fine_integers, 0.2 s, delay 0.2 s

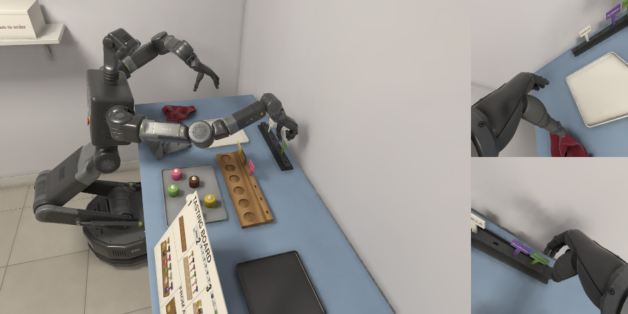R 738 -417 948, -1 1 -100, 99 -14 -1, 26, tips 14 26 125, 23 67 125, 6 67 125, -10 40 66, -21 39 60. L 505 -9 1021, 0 0 -100, -100 0 0, 96, tips 15 12 123, 21 -106 124, 4 -106 125, -13 -107 122, -28 -104 102. Base. Camera 42 -1312 1770, 34 67 -66, 91 -40 7
73816,-41680,94845,-23651,-20493,-33,2609,1444,2602,12469,2339,6698,12538,591,6722,12512,-1000,4019,6588,-2128,3879,5992,50451,-901,102132,-22227,22201,42,9600,1507,1198,12309,2108,-10567,12423,400,-10621,12529,-1253,-10688,12155,-2814,-10438,10221,0,0,0

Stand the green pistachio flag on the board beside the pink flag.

74676,-41483,94852,-23827,-20486,24,2650,1460,2608,12471,2337,6704,12536,544,6686,12563,-1008,4030,6580,-2098,3870,5983,50444,-894,102134,-22230,22205,23,9600,1507,1198,12309,2108,-10567,12423,400,-10621,12529,-1253,-10688,12155,-2813,-10438,10221,14,0,2
